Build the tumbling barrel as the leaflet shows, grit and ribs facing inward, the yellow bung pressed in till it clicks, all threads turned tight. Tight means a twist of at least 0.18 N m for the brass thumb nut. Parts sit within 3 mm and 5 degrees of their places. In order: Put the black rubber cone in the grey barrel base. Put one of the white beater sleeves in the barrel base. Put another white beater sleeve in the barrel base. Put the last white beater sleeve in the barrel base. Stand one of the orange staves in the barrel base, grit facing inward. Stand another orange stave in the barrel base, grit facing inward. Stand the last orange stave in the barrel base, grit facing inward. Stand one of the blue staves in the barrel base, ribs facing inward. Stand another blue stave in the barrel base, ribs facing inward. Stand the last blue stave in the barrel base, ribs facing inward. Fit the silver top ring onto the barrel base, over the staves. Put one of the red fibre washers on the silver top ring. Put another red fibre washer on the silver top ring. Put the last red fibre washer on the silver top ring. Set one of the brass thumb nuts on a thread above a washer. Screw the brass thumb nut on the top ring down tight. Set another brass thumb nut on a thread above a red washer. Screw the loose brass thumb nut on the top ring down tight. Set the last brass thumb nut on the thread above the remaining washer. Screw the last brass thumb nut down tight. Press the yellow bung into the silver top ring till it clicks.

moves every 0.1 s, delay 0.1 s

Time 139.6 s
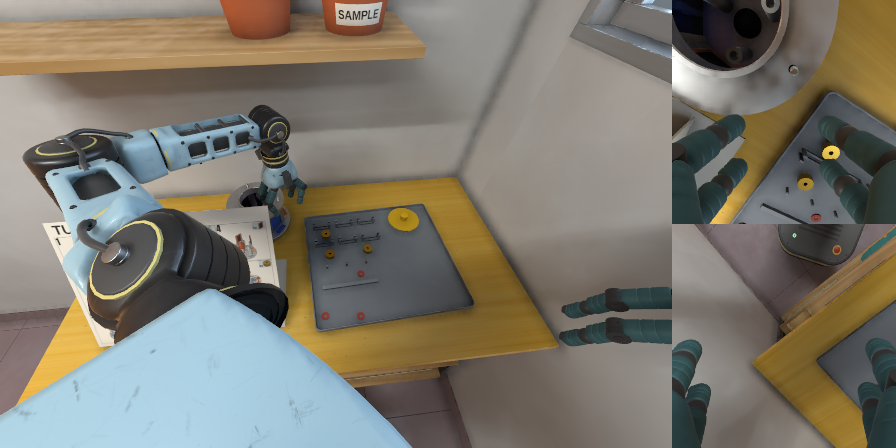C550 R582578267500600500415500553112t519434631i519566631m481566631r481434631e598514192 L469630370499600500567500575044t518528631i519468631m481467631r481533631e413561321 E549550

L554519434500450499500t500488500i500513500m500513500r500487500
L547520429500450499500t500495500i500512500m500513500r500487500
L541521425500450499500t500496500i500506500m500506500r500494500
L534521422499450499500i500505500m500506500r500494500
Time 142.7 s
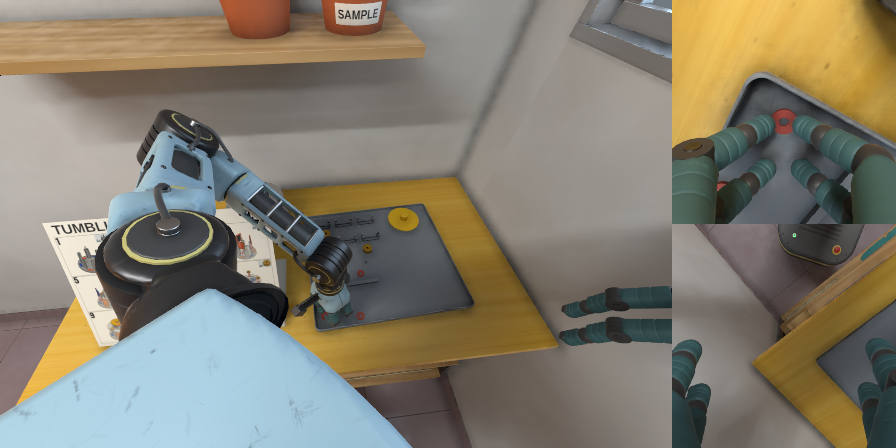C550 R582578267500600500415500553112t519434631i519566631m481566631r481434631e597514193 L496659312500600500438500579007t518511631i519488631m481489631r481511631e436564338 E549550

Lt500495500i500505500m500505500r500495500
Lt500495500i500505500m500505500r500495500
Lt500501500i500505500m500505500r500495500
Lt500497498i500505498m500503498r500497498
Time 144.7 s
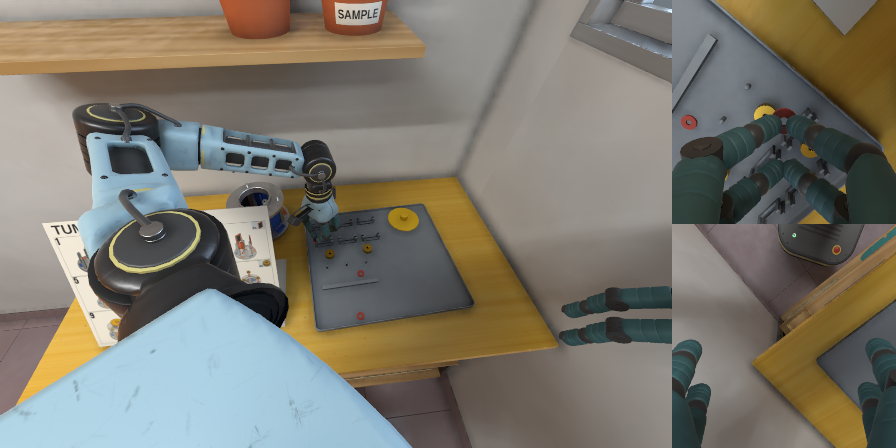C550 R582578267500600500415500553112t519434631i519566631m481566631r481434631e597514192 L486636360500600499424501565002t519509631i519491631m481494630r481506630e421556329 E549550

Re500500501 L435477544501491500500e474500475
L428479534501491500500
L423482524501491500500
L420486515500491501500
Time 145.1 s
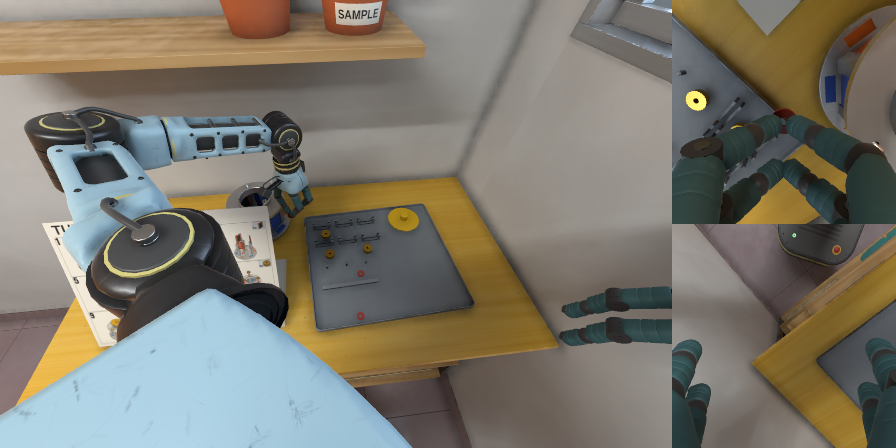C550 R582578267500600500415500553112t519434631i519566631m481566631r481434631e598514192 L466630373501600500418501558002t519509631i519491631m481494630r481506630e412555321 E549550

L420490508500491501500
L423494502500492501500e478500466
L435501499501493501500e483500473
L451506497501495501500e488503478
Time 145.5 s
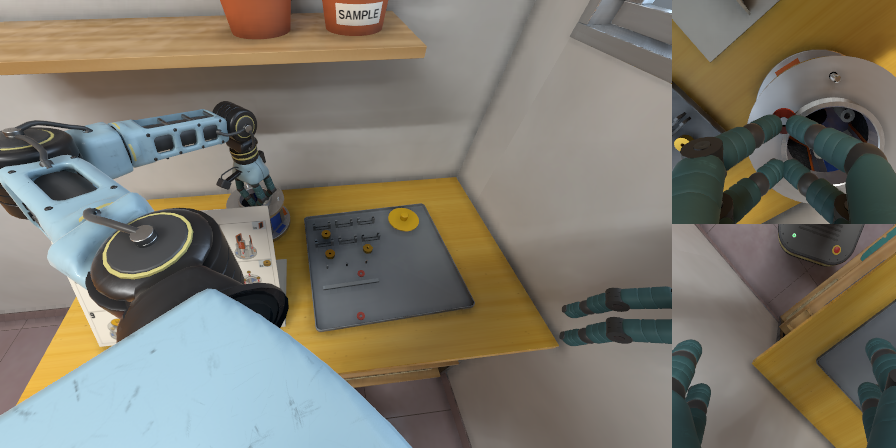C550 R582579267500600500415500553112t519434631i519566631m481566631r481434631e598514193 L442627375501600500413501550002t519509631i519491631m481494630r481506630e405555310 E549550

L470507496500496501500e494502489
hold
L494502498
hold
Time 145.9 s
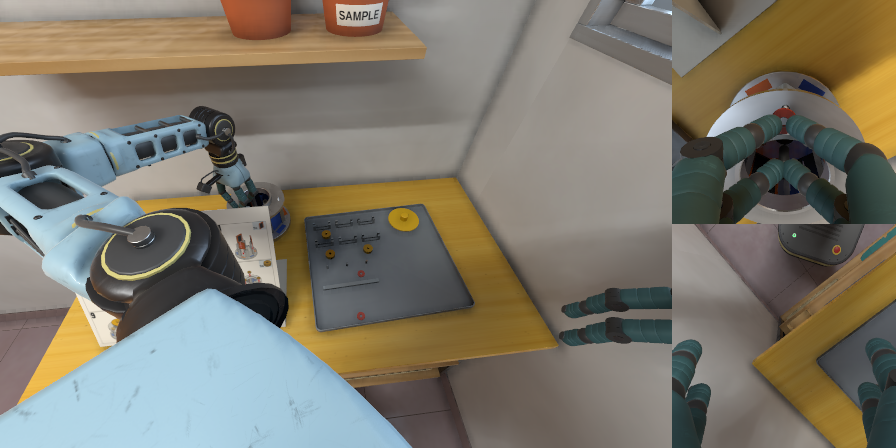C550 R582579267500600500415500553112t519434631i519566631m481566631r481434631e598514193 L435630375500600500412501547002t519509631i519491631m481494630r481506630e404556307 E549550

hold
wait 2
L500501498501501500500
L500503498
L500505498
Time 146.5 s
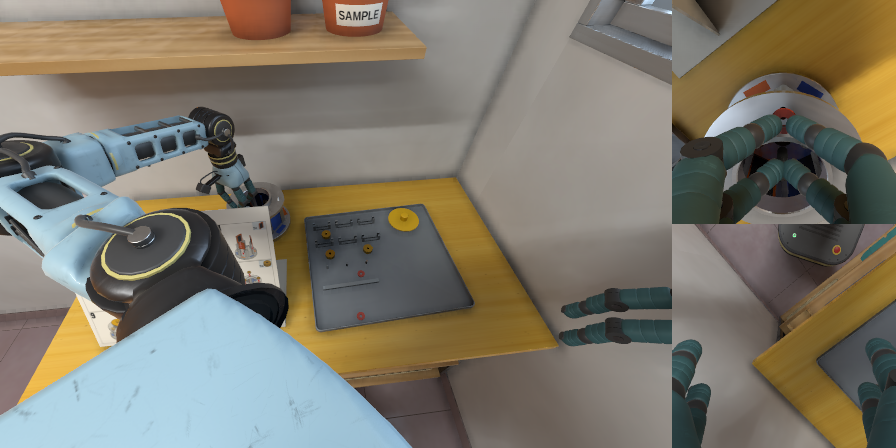C550 R582579267500600500415500553112t519434631i519566631m481566631r481434631e598514193 L435630375500600500412500547002t519509631i519491631m481494630r481506630e404556307 E549550

L500506498
L500506498
L500506498
hold
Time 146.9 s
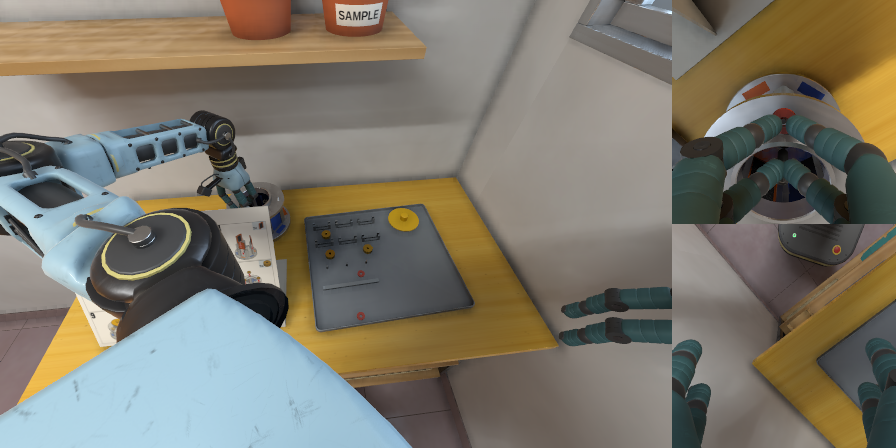C550 R582579267500600500415500553112t519434631i519566631m481566631r481434631e598514193 L435632374500600500412500548002t519509631i519491631m481494630r481506630e404556307 E549550

L500502499
L500501499
L500500499
hold
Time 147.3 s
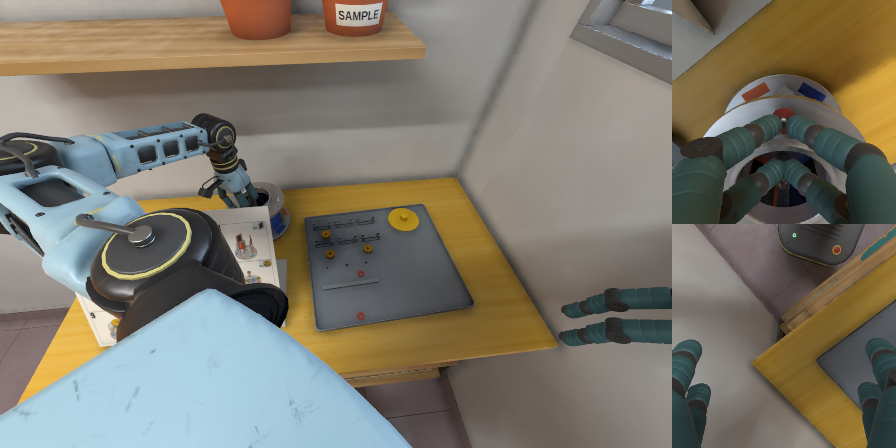C550 R582579267500600500415500553112t519434631i519566631m481566631r481434631e598514193 L435633375500600500412500548002t519509631i519491631m481494630r481506630e404556308 E549550

hold
Lt500494498i500509496m500506497r500494497
Lt500499499i500504498m500500499r500500499
Lt500504500i500497499m500494500r500506500
Lt500506500i500495500m500492501r500508501
Li500494500
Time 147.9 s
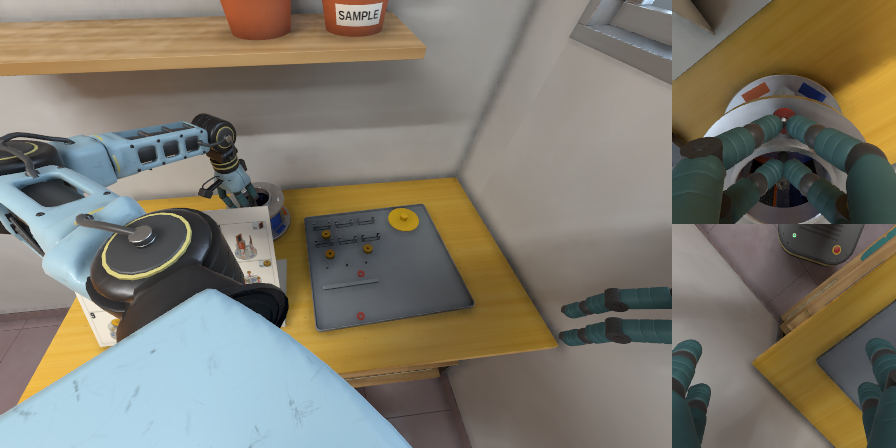C550 R582579267500600500415500553112t519434631i519566631m481566631r481434631e598514193 L435633375500600500412500548004t519511631i519490631m481491630r481509630e404556308 E549550

hold
Li500498500
hold
hold
L505489498501504500500
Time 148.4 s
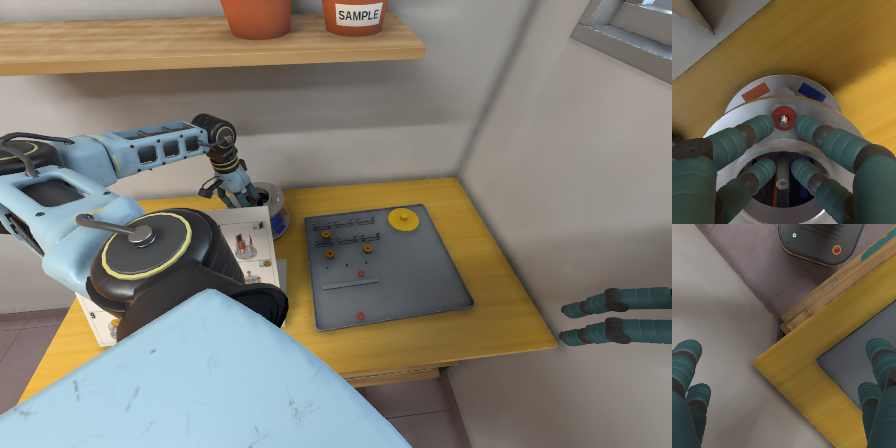C550 R582579267500600500415500553112t519434631i519566631m481566631r481434631e598514193 L435633374500600500412500548013t519515631i519485631m481486631r481514631e404556308 E549550

L513480496501510500500
L533480491500523500500
L554488485500536500500
L571499478500547500500e512502520
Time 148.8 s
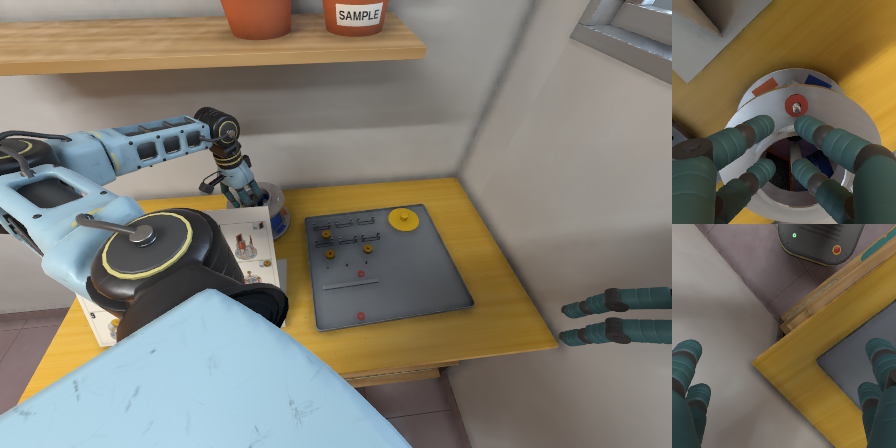C550 R582579267500600500415500553112t519434631i519566631m481566631r481434631e598514193 L442628373500600501422499563013t519515631i519485631m481486631r481514631e404555309 E549550

L578507472500553500500
L579511466500555500500
L578514461500556500500
L575516456500556499500
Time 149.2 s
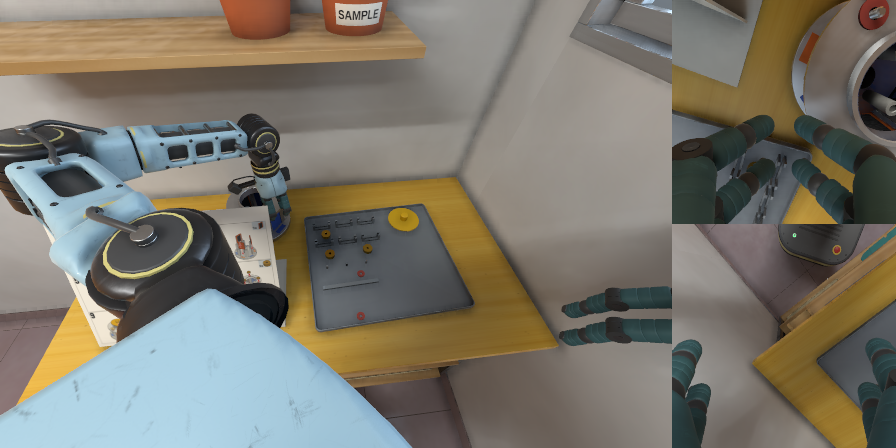C550 R582579267500600500415500553112t519434631i519566631m481566631r481434631e598514193 L466631364500600501468499595013t519515631i519485631m481486631r481514631e409555317 E549550

L572517451499556499500
L568518445499556499500
L564519441499557499500
L559519436499557499500
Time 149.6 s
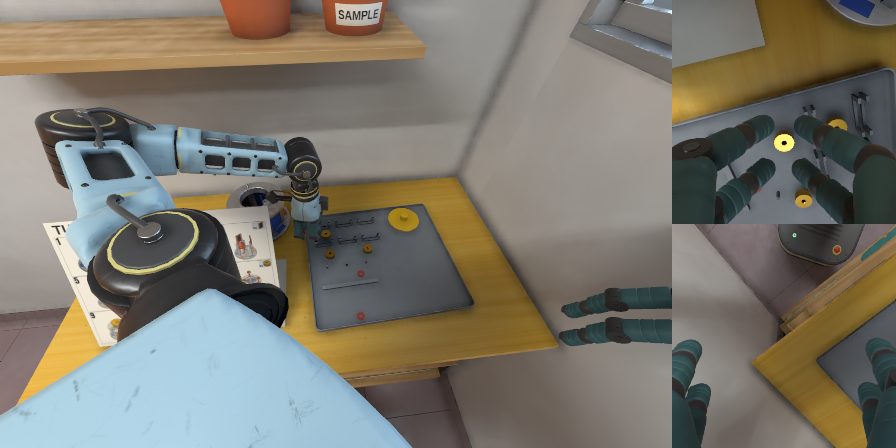C550 R582579267500600500415500553112t519434631i519566631m481566631r481434631e598514193 L487637350500600501526499596013t519515631i519485631m481486631r481514631e419555327 E549550

L555520432500557499500
L550519428500556499500
L545520425500556499500e557514529
L540519424499555500500e563513527
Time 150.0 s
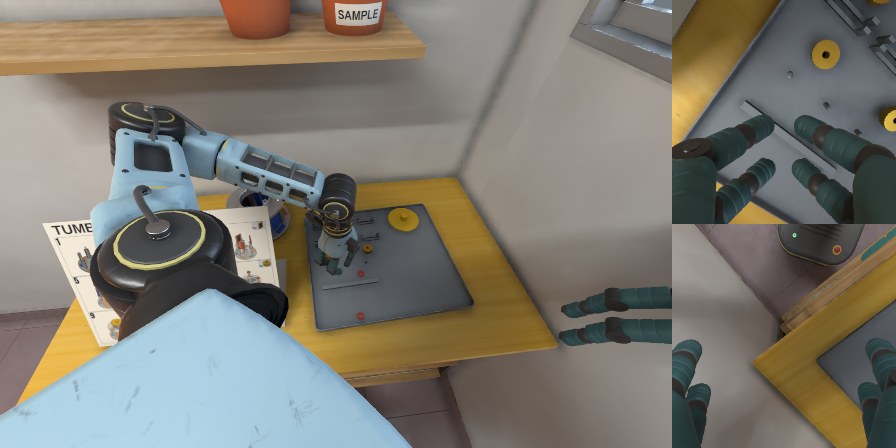C550 R582579267500600500415500553112t519434631i519566631m481566631r481434631e597514193 L504643329500600501576499565013t519515631i519485631m481486631r481514631e433559337 E549550

L534518426499553500500
L526515435499545500500
L518512448500535499500
L510507465500523499500
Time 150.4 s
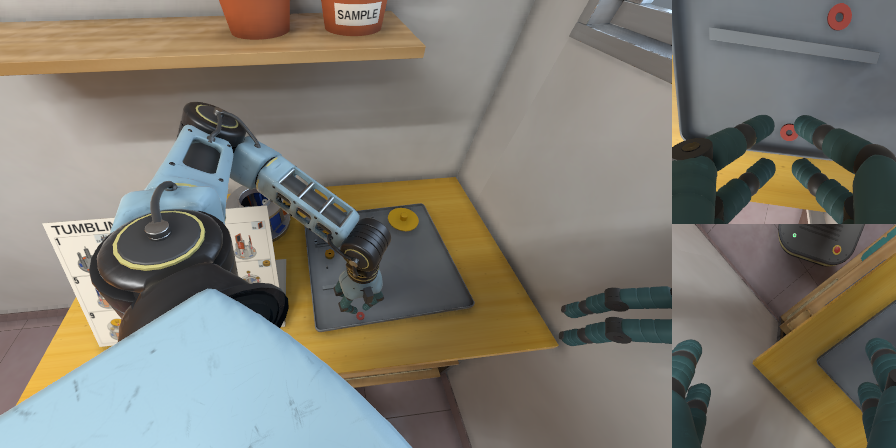C550 R582579267500600500415500553112t519434631i519566631m481566631r481434631e597514193 L513648309500600500598500520013t519515631i519485631m481486631r481514631e451563343 E549550

L505503481
L502501492
hold
hold
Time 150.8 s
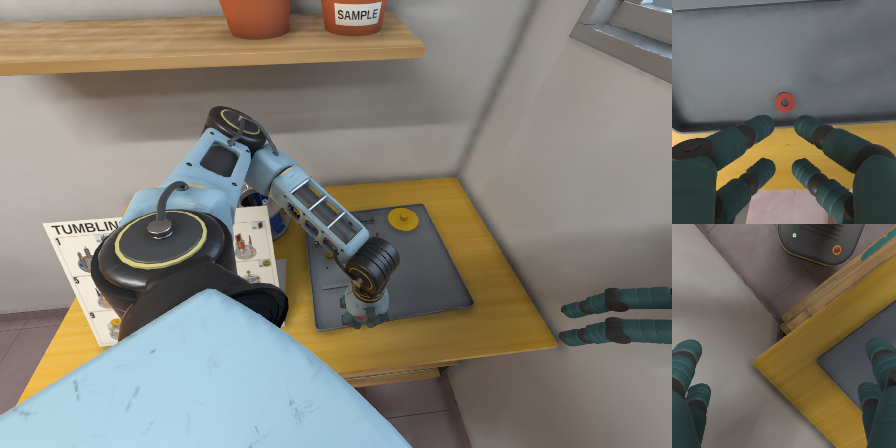C550 R582579267500600500415500553112t519434631i519566631m481566631r481434631e597514193 L515649304501600500600499509013t519515631i519485631m481486631r481514631e455565343 E549550

hold
hold
hold
L499500500
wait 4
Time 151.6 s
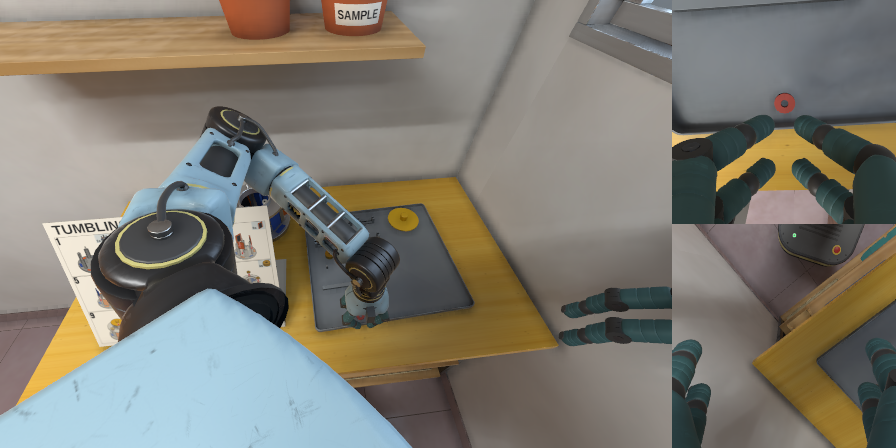C550 R582579267500600500415500553112t519434631i519566631m481566631r481434631e597514193 L514649305501600500600499509013t519515631i519485631m481486631r481514631e455565343 E549550

L500508500
L500516501500500501500
L500521501
L500521500
L499519499
